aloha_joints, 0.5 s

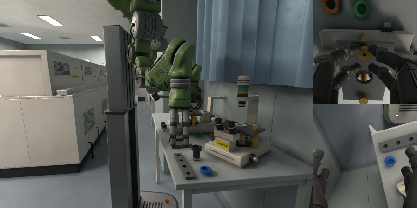R joints 59 -50 84 77 124 143 -25, 232 -447 1006, 0 0 -100, 0 100 0, 126, tips 18 -74 147, 18 74 147, -18 74 147, -18 -74 147. L joints -12 -34 43 110 106 164 131, 327 146 974, 0 0 -100, -97 -24 0, 10, tips 18 12 147, 18 -14 147, -18 -14 147, -18 14 147. Torso joints 827. Base. Camera 231 -964 1195, -14 98 -17, 99 14 -2
[-0.204, -0.599, 0.742, 1.919, 1.846, 2.861, 2.293, 0.08, 0.018, 0.012, 0.147, 0.018, -0.014, 0.147, -0.018, -0.014, 0.147, -0.018, 0.014, 0.147, 1.024, -0.880, 1.459, 1.348, 2.158, 2.499, -0.437, 1.00, 0.018, -0.074, 0.147, 0.018, 0.074, 0.147, -0.018, 0.074, 0.147, -0.018, -0.074, 0.147, 0.827, 0.000, 0.000, 0.000]

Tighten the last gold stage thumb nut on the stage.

[-0.205, -0.498, 0.533, 1.997, 1.948, 2.749, 2.397, 0.00, 0.018, 0.003, 0.146, 0.018, -0.003, 0.145, -0.018, -0.004, 0.145, -0.018, 0.003, 0.145, 1.024, -0.880, 1.460, 1.348, 2.158, 2.499, -0.437, 1.00, 0.018, -0.074, 0.147, 0.018, 0.074, 0.147, -0.018, 0.074, 0.147, -0.018, -0.074, 0.147, 0.827, 0.000, 0.000, 0.000]
